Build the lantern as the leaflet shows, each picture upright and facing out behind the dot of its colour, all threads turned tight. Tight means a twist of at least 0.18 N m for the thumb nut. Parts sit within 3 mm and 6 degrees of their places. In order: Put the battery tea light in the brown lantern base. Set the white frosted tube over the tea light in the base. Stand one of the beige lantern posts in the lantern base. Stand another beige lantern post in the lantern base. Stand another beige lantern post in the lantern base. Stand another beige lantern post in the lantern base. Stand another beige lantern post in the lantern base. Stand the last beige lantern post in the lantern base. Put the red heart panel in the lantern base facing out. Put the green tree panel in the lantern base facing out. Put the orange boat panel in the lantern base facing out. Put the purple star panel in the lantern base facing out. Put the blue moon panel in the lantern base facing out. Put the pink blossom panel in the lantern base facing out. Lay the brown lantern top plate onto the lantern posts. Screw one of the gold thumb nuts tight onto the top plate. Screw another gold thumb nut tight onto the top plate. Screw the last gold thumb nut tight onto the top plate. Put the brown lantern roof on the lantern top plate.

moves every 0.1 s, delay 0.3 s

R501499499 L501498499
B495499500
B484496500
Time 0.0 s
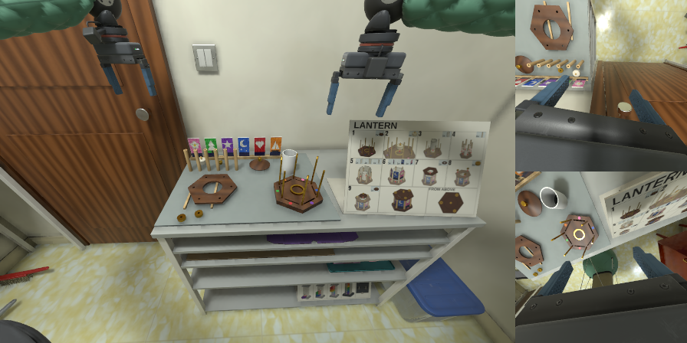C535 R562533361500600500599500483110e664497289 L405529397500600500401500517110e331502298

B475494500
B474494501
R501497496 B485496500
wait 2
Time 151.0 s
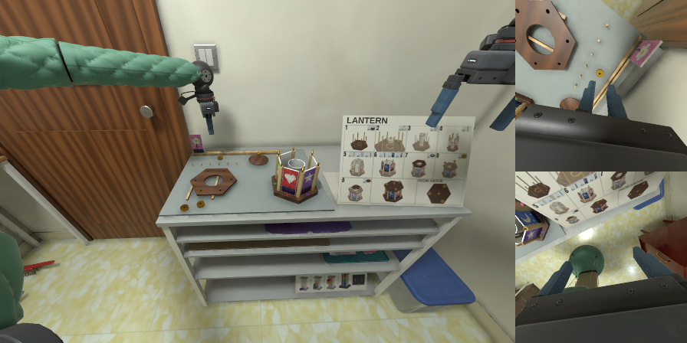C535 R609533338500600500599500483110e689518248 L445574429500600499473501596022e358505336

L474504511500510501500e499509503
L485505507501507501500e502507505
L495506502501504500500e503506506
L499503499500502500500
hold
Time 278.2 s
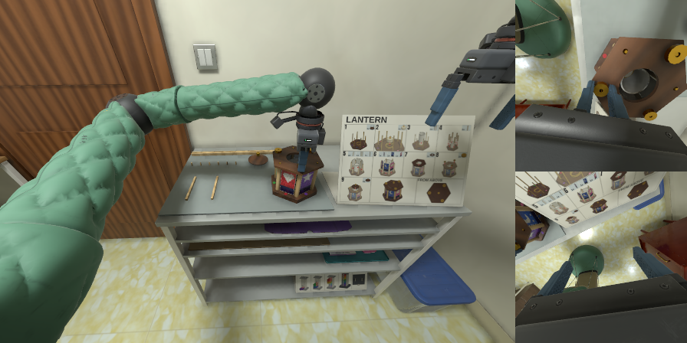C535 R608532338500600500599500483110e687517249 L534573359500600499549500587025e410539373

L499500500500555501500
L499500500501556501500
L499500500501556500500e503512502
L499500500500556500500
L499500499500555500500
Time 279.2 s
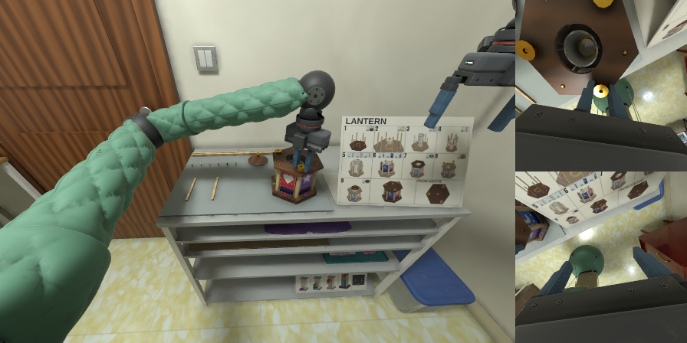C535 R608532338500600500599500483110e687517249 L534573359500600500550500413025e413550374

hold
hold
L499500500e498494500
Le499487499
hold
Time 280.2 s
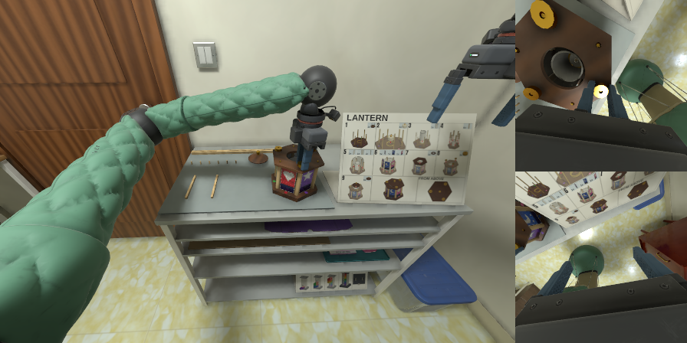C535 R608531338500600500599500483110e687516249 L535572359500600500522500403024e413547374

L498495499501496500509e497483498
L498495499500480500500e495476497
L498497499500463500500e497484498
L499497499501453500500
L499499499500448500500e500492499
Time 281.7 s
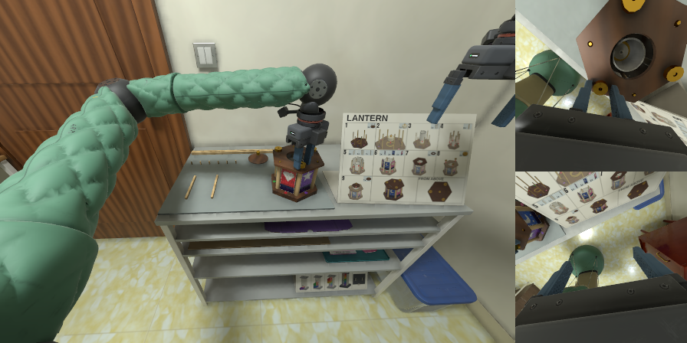C535 R608531338500600500599500483110e687517249 L534572359500600500561500579033e409525370

L499498499501445500500e502485496
L499499499500444500500
L499498499500446500500e502485496
L499498499500445500500
L499498499500445499500e502484495
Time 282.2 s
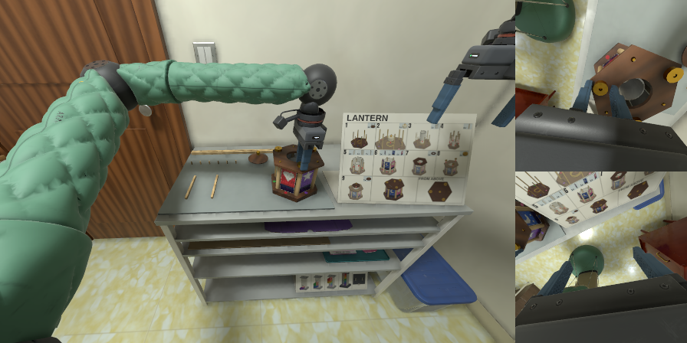C535 R608531338500600500599500483110e687516249 L534571359500600500471500596033e408516367

L499499499500445499500
L499498499500446500500
L499499499500446500500e505484495
L499498499500445500500
L499498499500444500500e505481493
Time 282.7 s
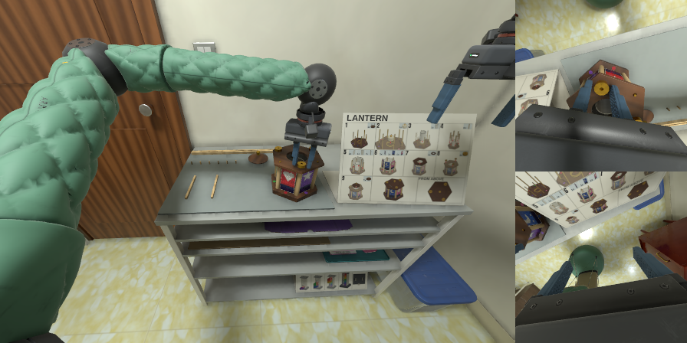C535 R608531338500600500599500483110e687517249 L534572359500600500403500523033e408506364

L499499500500446500500
L499498499500445499500e506481492
L499499499500460499500
L499498499500482500500
hold
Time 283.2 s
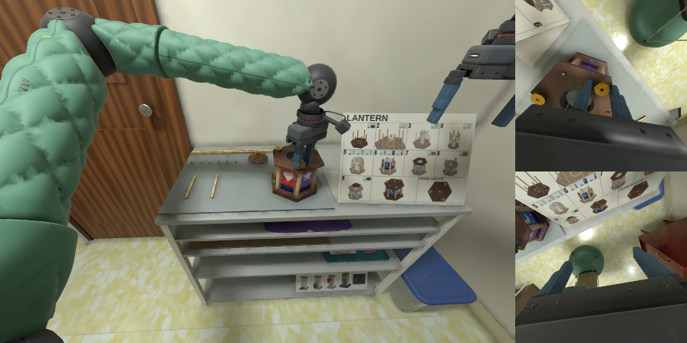C535 R608531338500600500599500483110e687517249 L534572359500600500432500427033e409494359

hold
hold
hold
L498499499501500500495
L498499498
L499498498500500500495
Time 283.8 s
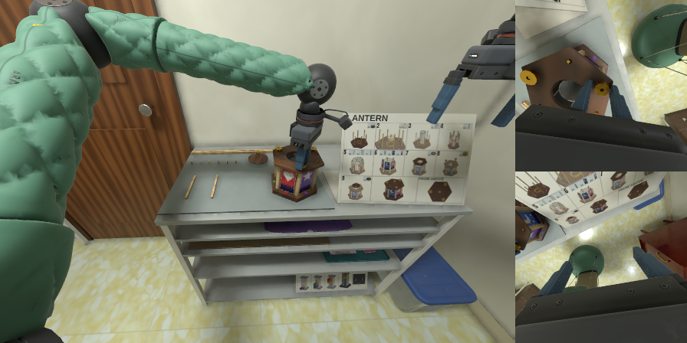C535 R608531338500600500599500483110e687517249 L534571359500600500444500417033e410492358

L499498499500504500495
L499499500500523500495
L499500500500543500500e500522511
L499500500500552500495
L499500500500555499500e500524511
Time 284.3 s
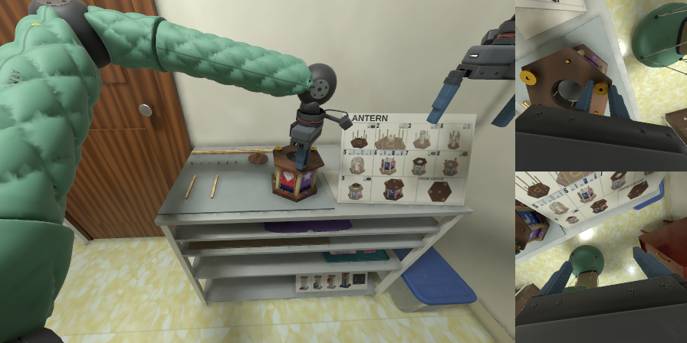C535 R608531338500600500599500483110e687517249 L534571359500600500438500421024e409494359

L499500499500556499495
L499500499500554500504
L499500499500554500500e502524510
L499500499500555500500
L499500499500555500500e503523509
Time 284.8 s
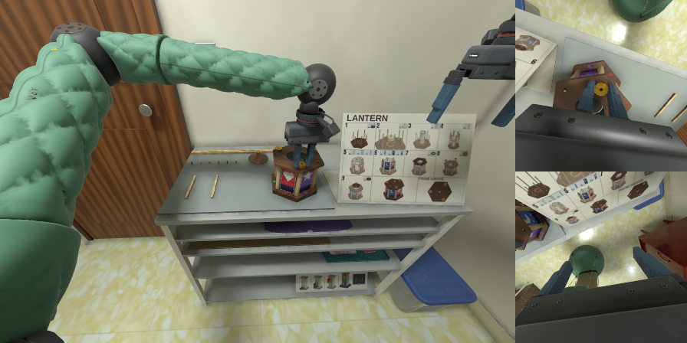C535 R608531338500600500599500483110e687517249 L534571359500600500400500508024e408506364

L499500499500554499500
L500500499500554500500e503522508
L499500499500555500500
L500500499500555500500e504520507
L499500499500555500500
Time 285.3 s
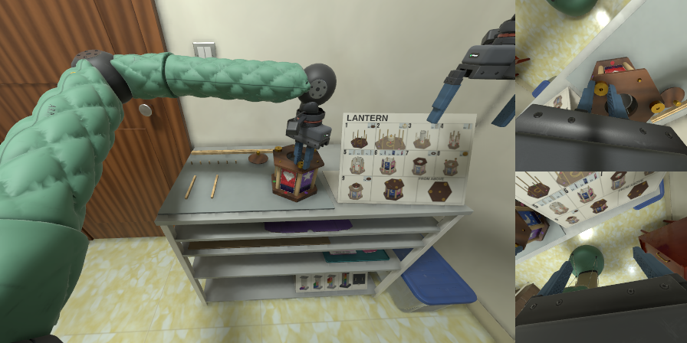C535 R608531338500600500599500483110e687517249 L534571359500600500456500590024e408516367

L499500499500554500500e504519506
L499500499500555500500
L499500499500556500500e504518505
L499501499499556500500
L499501499499554500500
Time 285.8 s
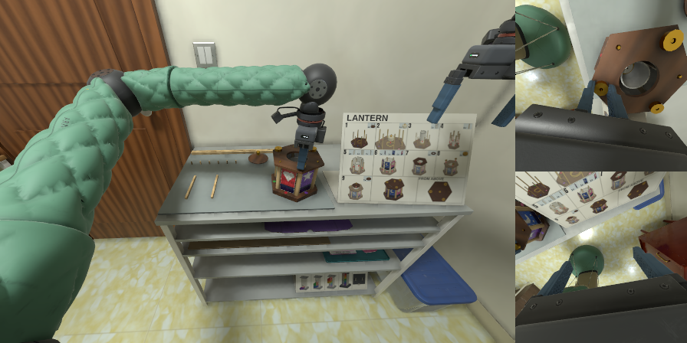C535 R608531338500600500599500483110e687517249 L534571359499600500554500584024e409525370

L499501499500555500500e504519505
L499501499500555500500
L499501499500555500500e504517504
L499501499500554500500
L499501499500556500500e504516503
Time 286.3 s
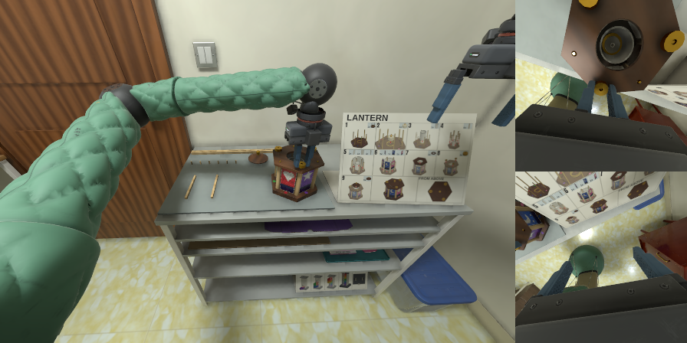C535 R608531338500600500599500483110e687517249 L534572359499600500600501495024e410533372

L499501499500554500500
L499501499500551500500e503513502
L499501499500532500500
L499501499500511500500
hold
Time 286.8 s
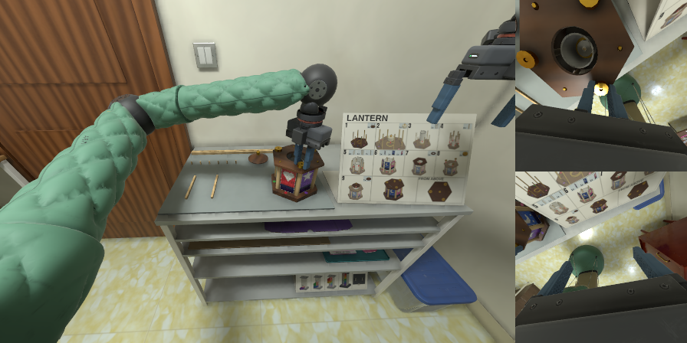C535 R608531338500600500599500483110e687516249 L534571359500600501539501408024e411538373

hold
L499500499500500500510
L499500499500496500500
L499500499500477500500
L499500499500456500500
